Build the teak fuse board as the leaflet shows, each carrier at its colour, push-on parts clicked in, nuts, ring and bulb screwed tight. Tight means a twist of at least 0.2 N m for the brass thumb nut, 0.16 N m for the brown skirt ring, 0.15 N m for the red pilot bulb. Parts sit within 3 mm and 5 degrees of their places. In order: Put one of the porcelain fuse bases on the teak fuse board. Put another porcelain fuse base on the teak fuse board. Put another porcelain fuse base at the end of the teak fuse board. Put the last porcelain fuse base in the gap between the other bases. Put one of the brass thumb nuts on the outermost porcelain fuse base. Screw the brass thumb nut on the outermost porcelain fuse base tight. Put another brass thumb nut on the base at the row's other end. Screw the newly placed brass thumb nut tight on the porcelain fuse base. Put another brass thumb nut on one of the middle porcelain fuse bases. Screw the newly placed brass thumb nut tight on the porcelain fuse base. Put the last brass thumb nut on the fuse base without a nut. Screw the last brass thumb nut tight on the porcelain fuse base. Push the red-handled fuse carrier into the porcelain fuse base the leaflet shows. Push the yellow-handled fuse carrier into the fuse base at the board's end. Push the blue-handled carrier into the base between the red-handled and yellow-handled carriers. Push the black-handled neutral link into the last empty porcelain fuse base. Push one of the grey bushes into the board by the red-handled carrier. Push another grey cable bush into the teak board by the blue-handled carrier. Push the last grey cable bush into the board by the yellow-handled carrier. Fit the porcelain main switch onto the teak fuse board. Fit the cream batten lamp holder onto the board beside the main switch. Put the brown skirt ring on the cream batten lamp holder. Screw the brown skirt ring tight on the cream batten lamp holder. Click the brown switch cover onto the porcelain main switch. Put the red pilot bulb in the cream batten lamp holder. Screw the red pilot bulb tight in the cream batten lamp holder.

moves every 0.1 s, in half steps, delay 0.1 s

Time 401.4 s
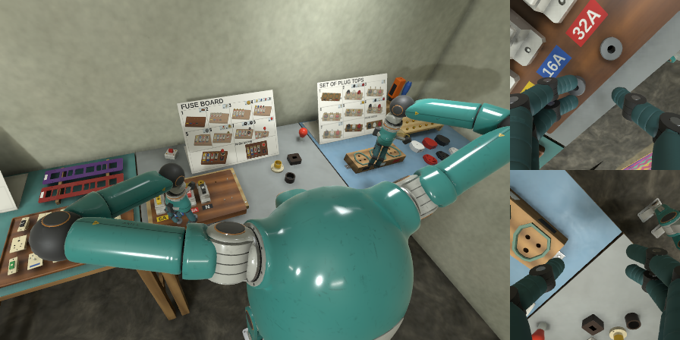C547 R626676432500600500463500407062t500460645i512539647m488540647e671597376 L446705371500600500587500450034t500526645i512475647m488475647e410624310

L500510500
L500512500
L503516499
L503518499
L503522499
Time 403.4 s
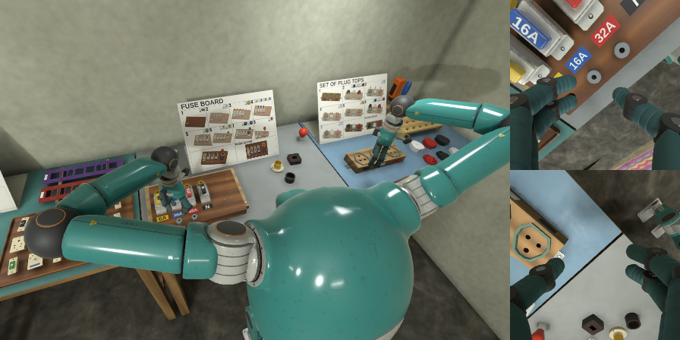C547 R626676432500600501463501407062t500460645i512539647m488540647e671597376 L441691378500600501589500454036t500527645i512474647m488474647e411620310

L422508588500488500500
L423520586500490500500e507526567
L422526588501490503500
L422530588501490503500
L423532586501488503500
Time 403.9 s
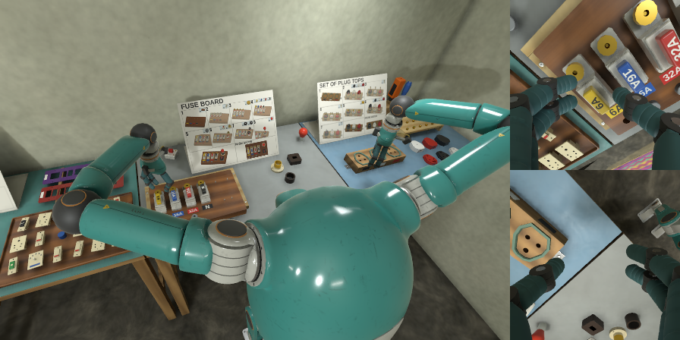C547 R626677432500600500463501407062t500460645i512539647m488540647e671597376 L420693401501600500593499463036t500527645i512474647m488474647e412626327

L429534582501488503500
L436532574501492503500
L448530560501494503500
L460528543501494503500
L478522526
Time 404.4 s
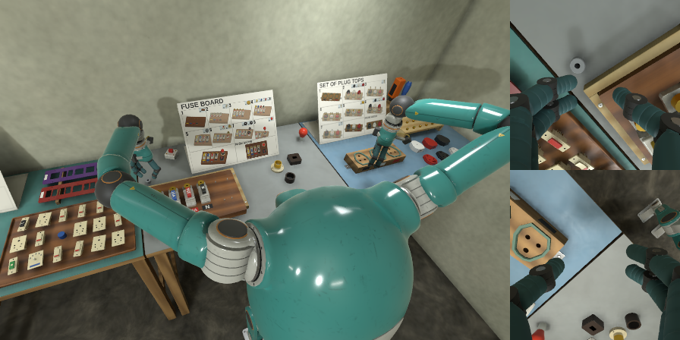C547 R626677432500600500463501407062t500460645i512539647m488540647e671597376 L403701421501600499596499471036t500527645i512474647m488474647e421635349

L489516513
L494508504
hold
hold
L498514499
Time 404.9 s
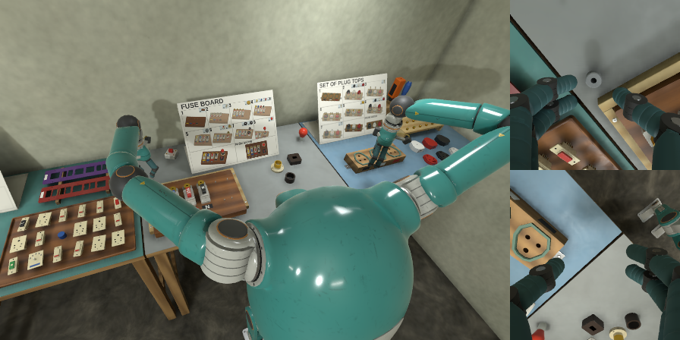C547 R626677432500600500463501407062t500460645i512539647m488540647e671597376 L399704424500600500596500473036t500527645i512474647m488474647e425637355

L499528497
L501538498
L500540500
L500532500
L500520500
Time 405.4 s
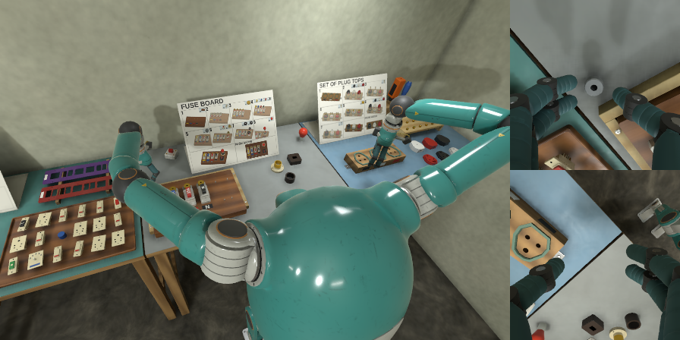C547 R626677432500600500463500407062t500460645i512539647m488540647e671597376 L399711424500600500596500473036t500527645i512474647m488474647e426641356

L500508500
hold
hold
hold
Lt500495500i500505500m500505500
L500502500
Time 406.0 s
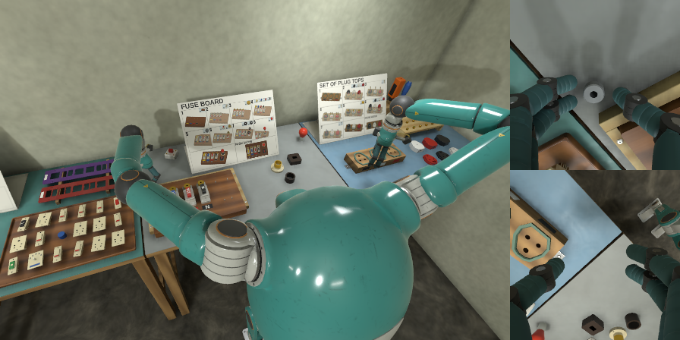C547 R626677432500600500463501407062t500460645i512539647m488540647e671597376 L399714424500600500596500473036t500527645i512474647m488474647e426642356

Lt500495500i500505500m500505500
Lt500495500i500505500m500505500
Lt500495500i500505500m500505500
Lt500495500i500505500m500505500
Lt500495500i500505500m500505500
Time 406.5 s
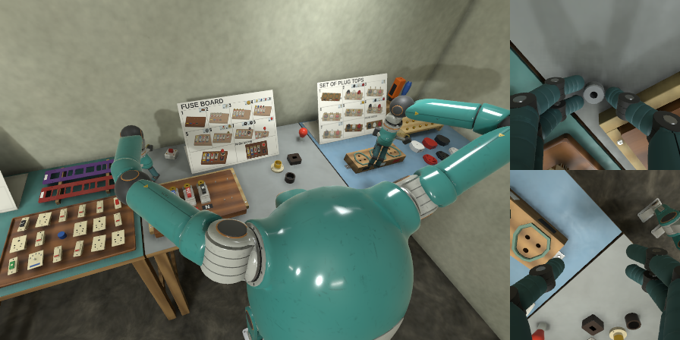C547 R626677432500600500463500407062t500460645i512539647m488540647e671597376 L399714424500600500596500473020t500519645i512482647m488482647e426642356

Lt500495500i500505500m500505500
Lt500501500i500501500m500505500
Lt500499499i500502499m500501499
Lt500493497i500505498m500504498
Lt500488495i500508497m500506497
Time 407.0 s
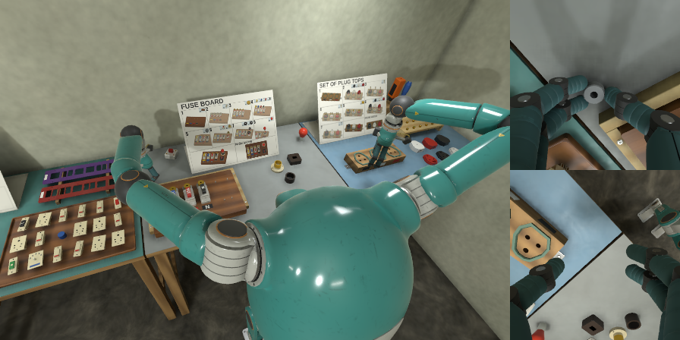C547 R626677432500600500463500407062t500460645i512539647m488540647e671597376 L399714424500600500596500473014t500517645i512485647m488486646e426642356

Lt500489497i500507498
Lt500491497
hold
Li500508497
hold
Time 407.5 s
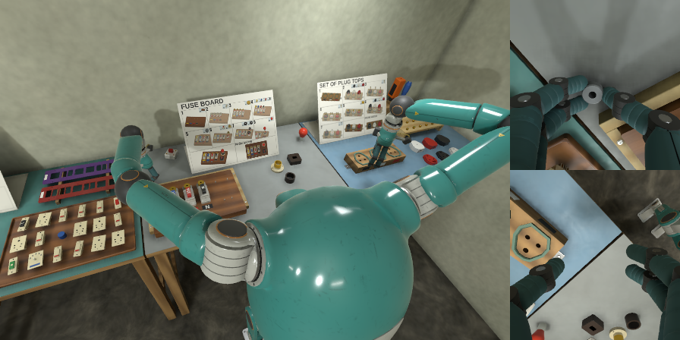C547 R626677432500600500463500407062t500460645i512539647m488540647e671597376 L399714424500600500596500473012t500515645i512484647m488486646e426642356

L500498500
L500482500
L500462496
L505442476500508500500
L513436449500518500500
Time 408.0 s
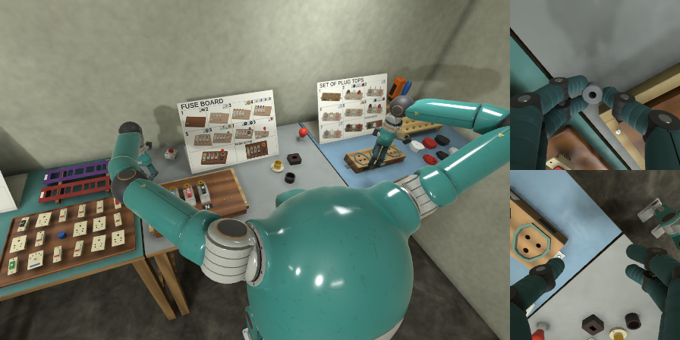C547 R626677432500600500463500407062t500460645i512539647m488540647e671597376 L399709423500600500596500472012t500515645i512485647m488486646e425640355

L519446420500524500500i500508497m500507498
L524464396500526500500t500489495i500510496m500508497
L530478381498530499500t500488495i500511496m500509497
L536486375499530497500
L547492379499530497500
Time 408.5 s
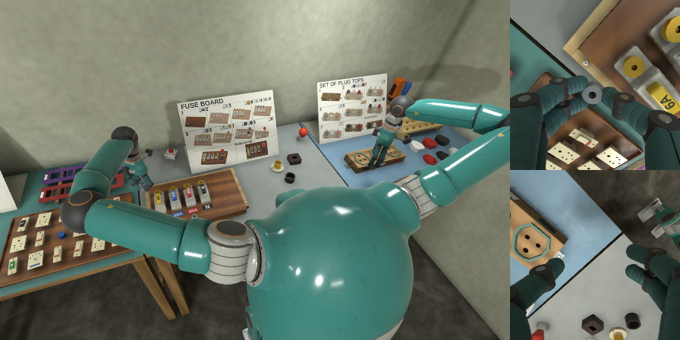C547 R626677432500600500463500407062t500460645i512539647m488540647e671597376 L406698399499600501587501450012t500514645i512485646m488486646e412630328

L557492382498532499500
L571496401498530499500
L584502418499528497500
L574520444499524497500
L552536468499518497500
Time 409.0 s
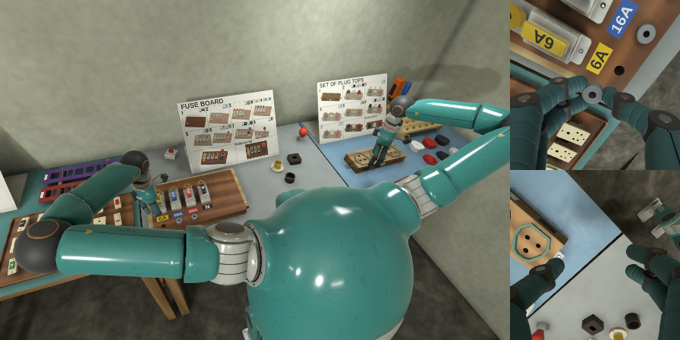C547 R626677432500600500463500407062t500460645i512539647m488540647e671597376 L425697371499600501569501428012t500514645i512485646m488487646e412618301

L529538485499512497500
L511528493
L503516499
L500506500500502500500
L500502500
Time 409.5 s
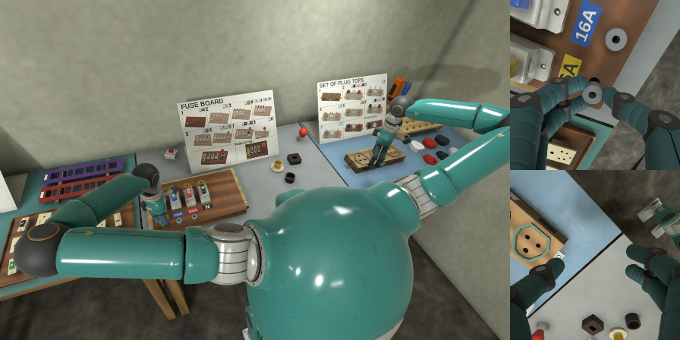C547 R626677432500600500463500407062t500460645i512539647m488540647e671597376 L429704369500600500565500424012t500514645i512485646m488487646e411620301

hold
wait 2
L500502500
L499506497
L499510497
L499510497
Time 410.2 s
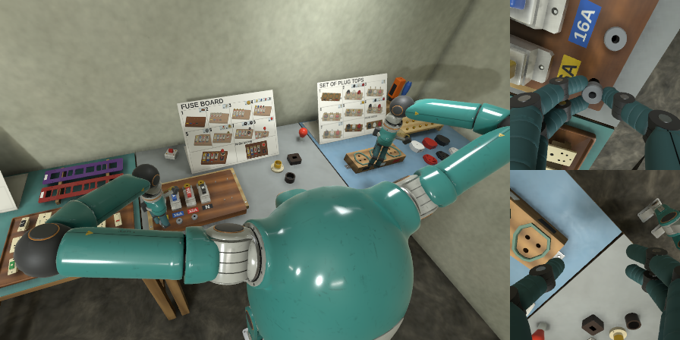C547 R626677432500600500463500407062t500460645i512539647m488540647e671597376 L429705369500600500564500424012t500514645i512485646m488487646e411620301

L500510500e501498509
L500508500
L499508502
L500512500
L500510500
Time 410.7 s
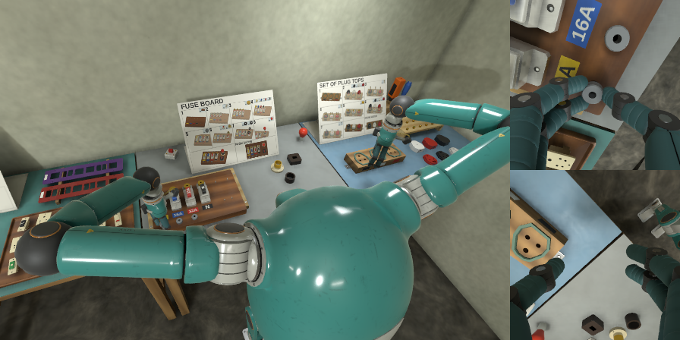C547 R626677432500600500463500407062t500460645i512539647m488540647e671597376 L429708369500600500564500424012t500514645i512485646m488487646e411621302

hold
hold
L500500500t500493497i500507498m500505498
Lt500499500i500501500m500501500
Lt500501500i500499500m500499500
L500498500t500502500i500497500m500497500
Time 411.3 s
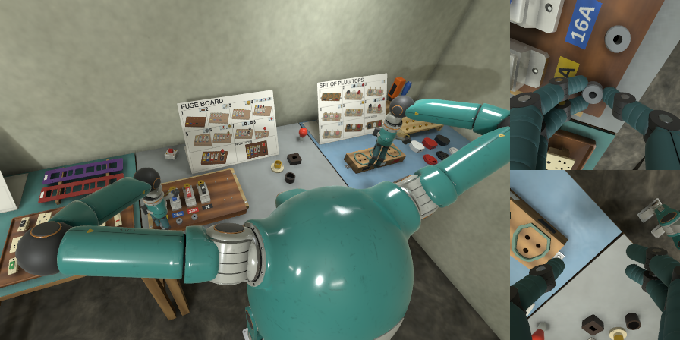C547 R626677432500600500463500407062t500460645i512539647m488540647e671597376 L429708369500600500564500424013t500515645i512484647m488486647e411621302

L500490500t500503500i500496500m500496500
L501482498t500506500i500494500m500493500
L507484494t500509500i500492500m500491500
L511490487498500499500t500507500i500494500m500493500
L514496484i500497500
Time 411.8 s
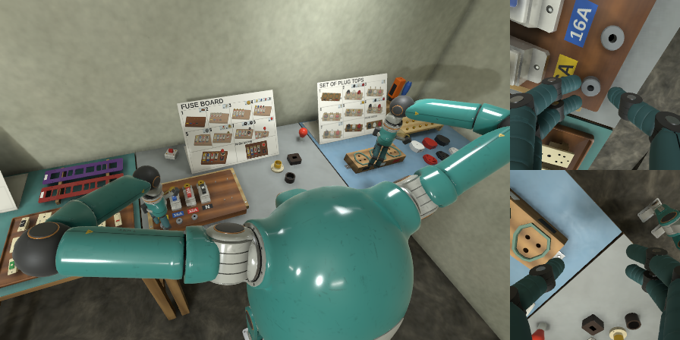C547 R626677432500600500463501407062t500460645i512539647m488540647e671597376 L430705368500600500564500424029t500523645i512477647m488478647e411619301

L514502484
L510502491
hold
L500500500
hold
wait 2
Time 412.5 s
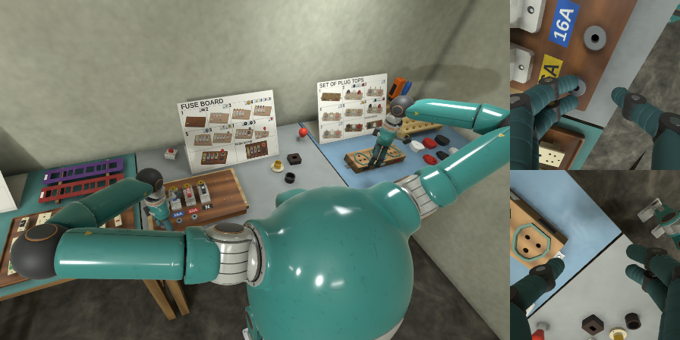C547 R626677432500600500463500407062t500460645i512539647m488540647e671597376 L432705365500600500564500424033t500526645i512475647m488475647e412618299

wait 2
L500502500
L500506500
L500510500
L500512500
L501514498
L501518498
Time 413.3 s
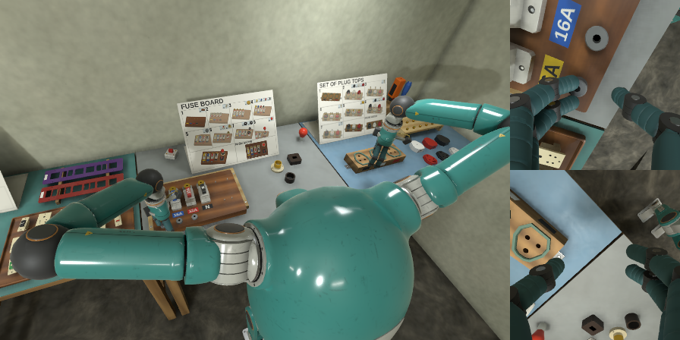C547 R626677432500600500463500407062t500460645i512539647m488540647e671597376 L432706366500600500565501424032t500526645i512476646m488476646e412619299

L501520496i500498501m500498501
L503522497i500497501
L504526495i500496502m500497502
R497500501 L498500499500500500500m500496502
Li500495503m500495503
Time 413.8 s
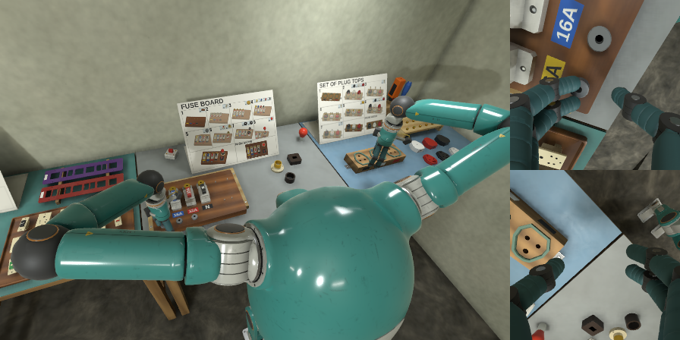C547 R626677432500600500463500407062t500460645i512539647m488540647e671598377 L432706366498600502564502424031t500526645i512477645m488477645e411619300

Li500496502
Lm500498501
hold
R500500500
L499500502
L501486503
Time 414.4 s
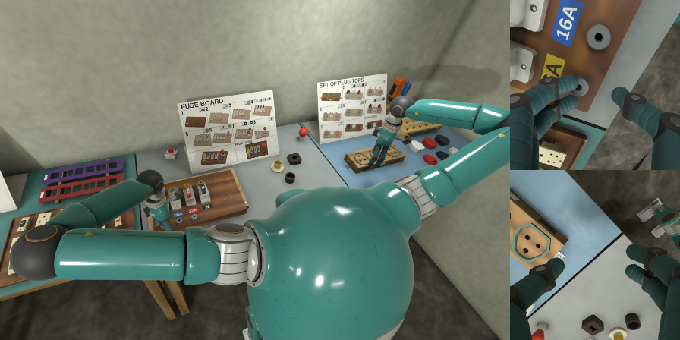C547 R626677432500600500463501407062t500460645i512539647m488540647e671597376 L431706366498600502564502424033t500526645i512475647m488475647e412619299

L500468504498492499500t500505500i500492501m500494500
L502454511500468500500t500514500i500487499m500488499
L504454523501440498500t500517500i500486499m500485499
L505462538501418498500
L504470553499406497500
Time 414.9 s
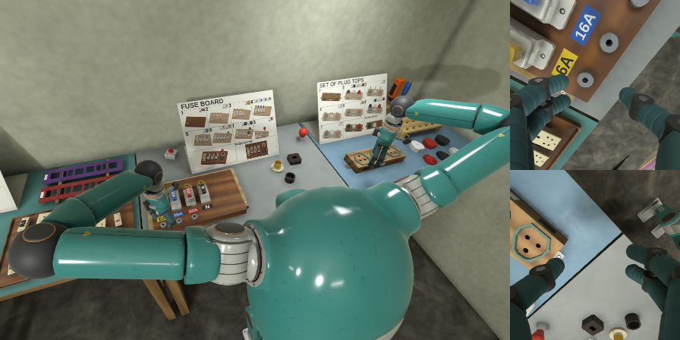C547 R626677432500600501463501407062t500460645i512539647m488540647e671597376 L432697368499600501580502440056t500537646i512463647m488464647e412617299

L505478560498402499500t500502500
L507484562500400500500e497518561
L508490563500402500500
L508492563501402498500
L508496563501400498500
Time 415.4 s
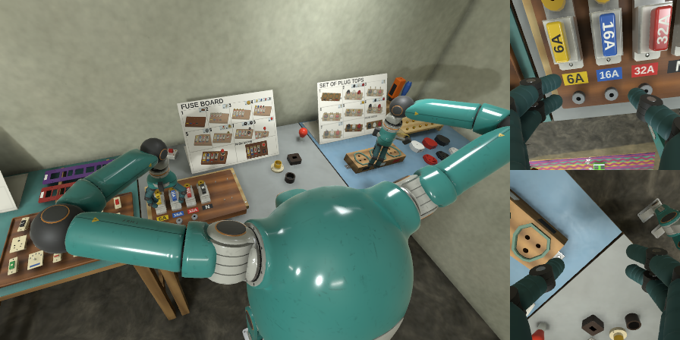C547 R626677432500600500463500407062t500460645i512539647m488540647e671597376 L433692384499600500597501525068t500543645i512458647m488458646e411622314

L507498562502400501500
L508498565502400501500
L507500562500402500500e514510559
L508502563500400500500
L508502565502400501500
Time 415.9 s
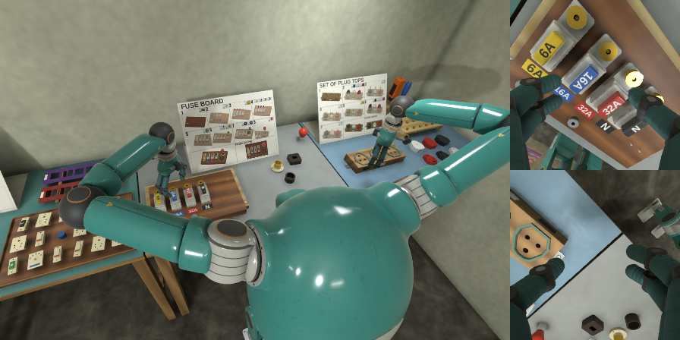C547 R626677432500600501463501407062t500460645i512539647m488540647e671597376 L436691403500600499530501596068t500543645i512458647m488458646e414627333

L508504563502400501500
L507504562502402501500
L505504560502406501500
L506506553502414501500
L507506545502428501500
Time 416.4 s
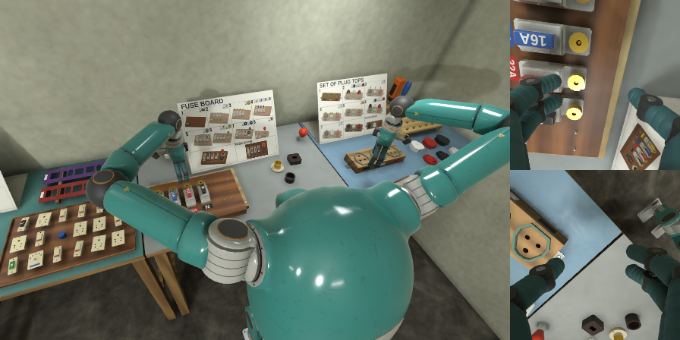C547 R626677432500600500463501407062t500460645i512539647m488540647e671597376 L437692418500600500451500587068t500543645i512458647m488458646e419630345

L504510534500448500500
L502510522500466500500
L501510515502480501500
L501506509502490501500
hold
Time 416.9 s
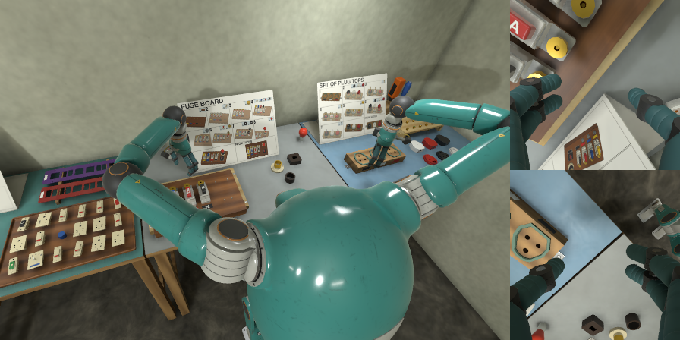C547 R626677432500600500463501407062t500460645i512539647m488540647e671597376 L438694426499600500418499557068t500543645i512458647m488458646e424632353

hold
hold
B505502500
B517507500
B532512500
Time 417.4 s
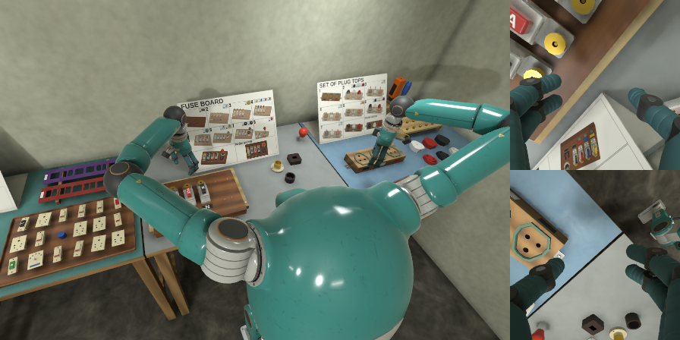C547 R625677433500600501463501407062t500460645i512539647m488540647e671597377 L438694427499600501417499556068t500543645i512458647m488458646e423632354

B543516500
L493508506 B545517500
B538515499
B524510499
hold
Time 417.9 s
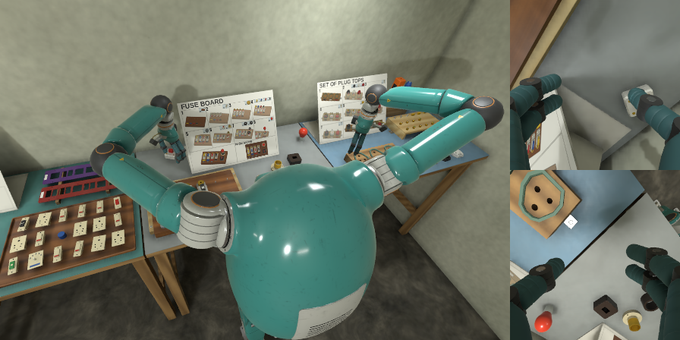C547 R609677451501600500463500407062t500460645i512539647m488540647e657597393 L422695445500600500417500556068t500543645i512458647m488458646e409632370

hold
hold
hold
hold
hold
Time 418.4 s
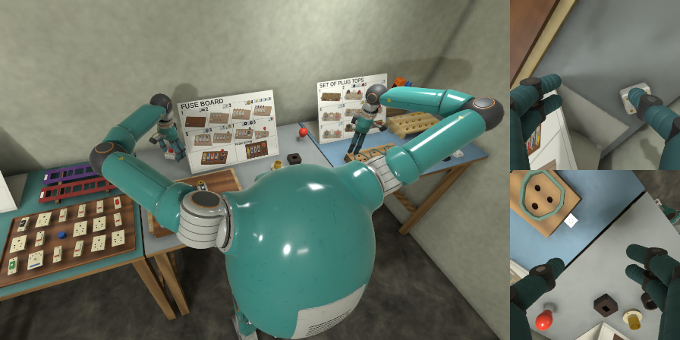C547 R610677450500600500463501407062t500460645i512539647m488540647e655597394 L423694445499600501417499556068t500543645i512458647m488458646e408632371

hold
hold
hold
hold
L484500498500496500500
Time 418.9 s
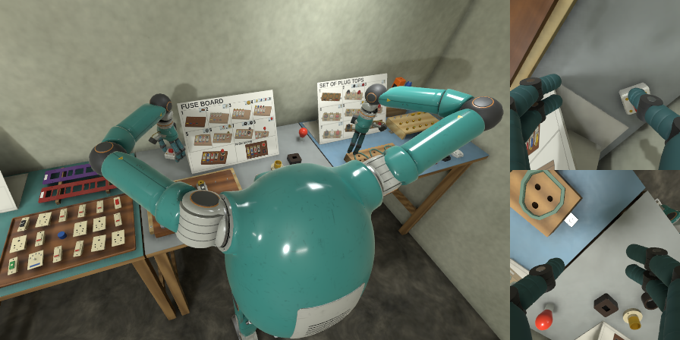C547 R610677450500600500463501407062t500460645i512539647m488540647e655597394 L422694445499600501417499556068t500543645i512458647m488458646e407632371

L466500494501494498500
L442500489503488499500
L419502487503482499500
L400502495503478497500
L397502507505476498500
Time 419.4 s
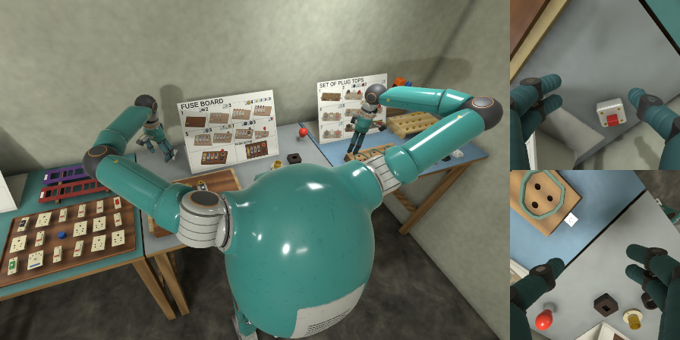C547 R610677450500600500463501407062t500460645i512539647m488540647e655597394 L405695443501600502411500545068t500543645i512458647m488458646e405632367

L448502543505476498500
L508504576505476498500
L548504582504480500500
L558504568504482501500
L553506554504484501500
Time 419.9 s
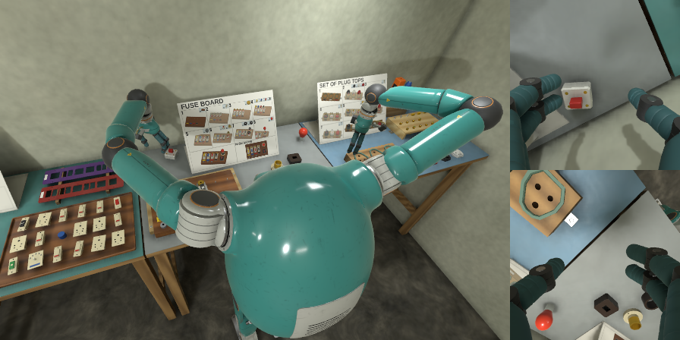C547 R610677450500600500463500407062t500460645i512539647m488540647e655597394 L404696457502600506404500528068t500543645i512458647m488458646e412634378

L543508544504486500500
L533512532503490499500
L522512521502494501500
L514512514
L506508507500498500500
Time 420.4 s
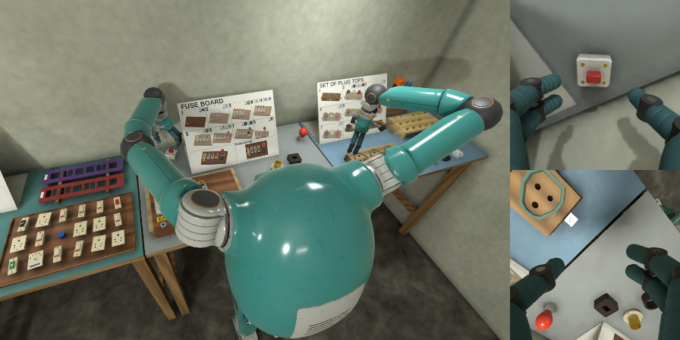C547 R610677450500600500463500407062t500460645i512539647m488540647e655597394 L413698467501600509402500518068t500543645i512458647m488458646e421636387

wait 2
L500500500
hold
L500502500
L501512503
L501524503
L501542503
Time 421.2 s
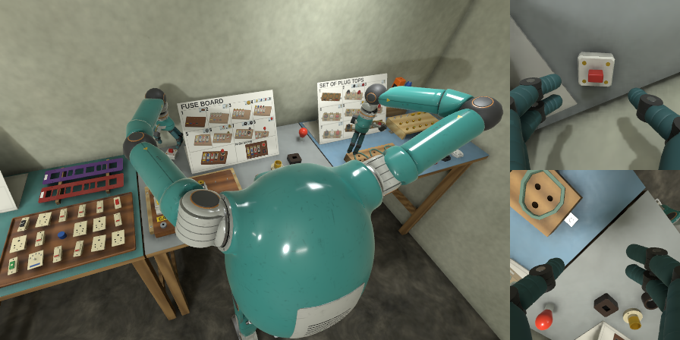C547 R610677450500600500463501407062t500460645i512539647m488540647e655597394 L414701467501600508402500517068t500543645i512458647m488458646e423637388

L501554503
L499554502
L499544502
L500530500
L500518500
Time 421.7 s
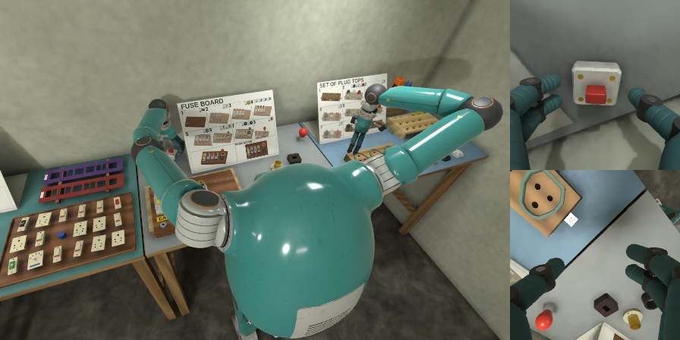C547 R610677450500600500463500407062t500460645i512539647m488540647e655597394 L414713467502600508402500517068t500543645i512458647m488458646e426644390

hold
hold
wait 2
L500502500t500495500i500505500m500505500
hold
Lt500495500i500505500m500505500
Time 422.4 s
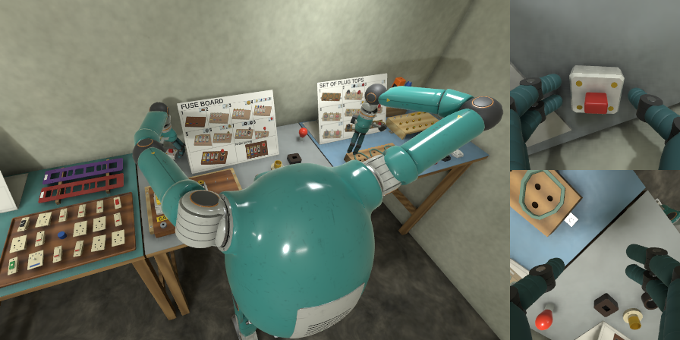C547 R610677450500600500463501407062t500460645i512539647m488540647e655597394 L414715467501600509402500517066t500542646i512459647m488459646e426644390

Lt500495500i500505500m500505500
Lt500495500i500505500m500505500
Lt500495500i500505500m500505500
Lt500495500i500505500m500505500
Lt500495500i500505500m500505500
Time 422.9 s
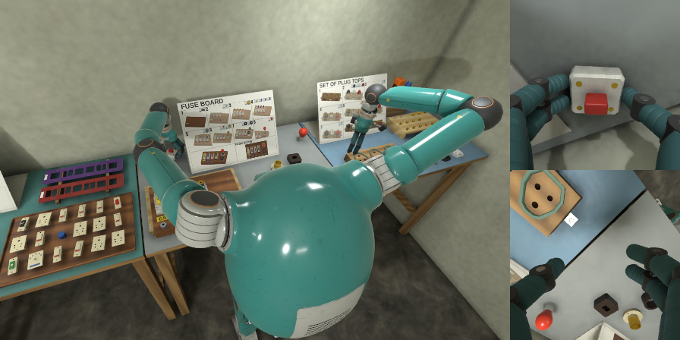C547 R610677450500600500463500407062t500460645i512539647m488540647e655597394 L414715467501600508402500517051t500535646i512467647m488466646e426644390

Lt500501500i500505500m500505500
Lt500492498i500506499m500505499
Lt500478494i500516496m500515497
Lt500465486i500524492m500523493
Lt500464485i500527491m500526492
Lt500464485i500528490m500528491
Lt500465485i500529490
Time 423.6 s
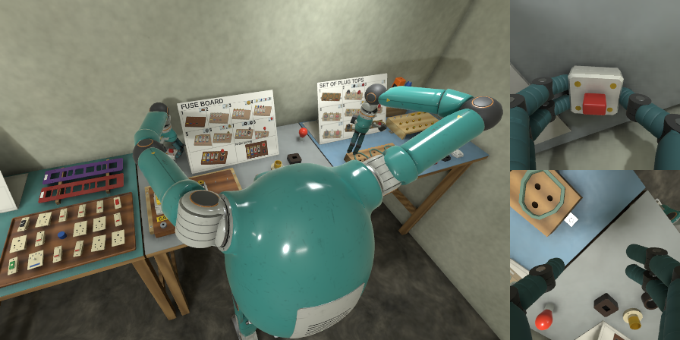C547 R610677450500600500463500407062t500460645i512539647m488540647e655597394 L414715467501600508402500517043t500530645i512470647m488470646e426644390

hold
L500498500
L500490500
L500480500
L497466497501502498500
L489458489501506498500
L471462474500512500500
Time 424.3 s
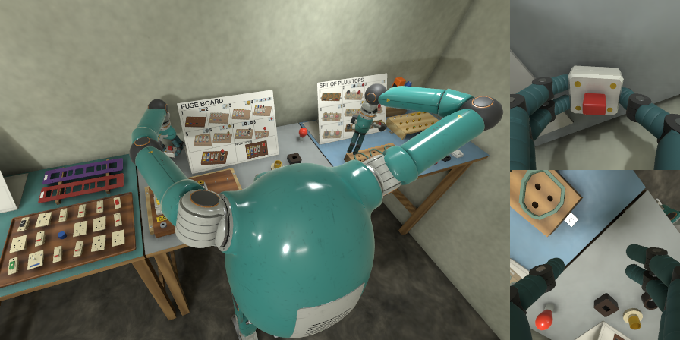C547 R610677450500600500463500407062t500460645i512539647m488540647e655597394 L413710467502600509402500519043t500530645i512470647m488470646e425642389

L460476458500516500500
L469488433500522500500
L488494412500524500500
L515498401500526500500
L544494399500530500500
